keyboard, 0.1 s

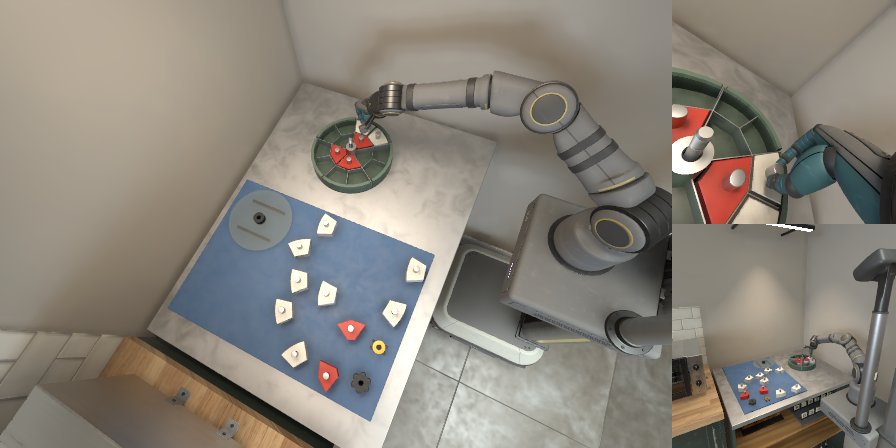R 2 793 625, -1 100 0, -50 0 86, 4, tips 13 27 105, 13 52 106, 6 37 55. Base. Camera 855, -10 93 36, 99 10 0

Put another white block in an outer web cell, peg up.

> d1 r6 s2 z2 index 0 1 0
